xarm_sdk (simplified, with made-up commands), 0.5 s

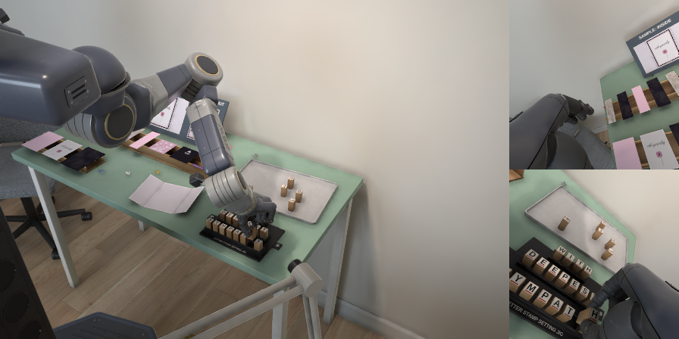R 256 -439 70, 0 0 -100, 97 -26 1, 4, tips 15 32 124, 16 58 126, 6 45 63, -10 43 56, -22 42 51. L 455 329 322, 0 0 -100, -100 0 0, 96, tips 15 12 123, 21 -106 124, 4 -106 125, -13 -107 122, -28 -104 102. Base. Camera -504 -684 801, 78 25 -57, 30 -95 0
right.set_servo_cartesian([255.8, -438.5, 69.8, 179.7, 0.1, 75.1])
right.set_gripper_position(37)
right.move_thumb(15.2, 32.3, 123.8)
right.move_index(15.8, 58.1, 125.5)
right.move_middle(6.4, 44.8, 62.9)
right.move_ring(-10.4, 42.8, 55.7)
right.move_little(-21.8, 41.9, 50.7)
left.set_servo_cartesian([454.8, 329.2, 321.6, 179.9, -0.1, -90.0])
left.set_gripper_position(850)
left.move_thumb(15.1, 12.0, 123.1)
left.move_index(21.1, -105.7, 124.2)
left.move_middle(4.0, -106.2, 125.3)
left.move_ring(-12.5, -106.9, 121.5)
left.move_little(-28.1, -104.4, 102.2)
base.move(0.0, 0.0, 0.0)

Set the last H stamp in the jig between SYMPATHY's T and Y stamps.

right.set_servo_cartesian([255.9, -437.9, 57.8, 179.9, 0.2, 74.9])
right.set_gripper_position(0)
right.move_thumb(16.3, 43.0, 120.6)
right.move_index(17.6, 46.8, 121.7)
right.move_middle(6.3, 44.8, 62.8)
right.move_ring(-10.7, 43.1, 55.5)
right.move_little(-21.2, 41.5, 51.2)
left.set_servo_cartesian([454.7, 329.3, 321.4, 179.9, -0.1, -90.0])
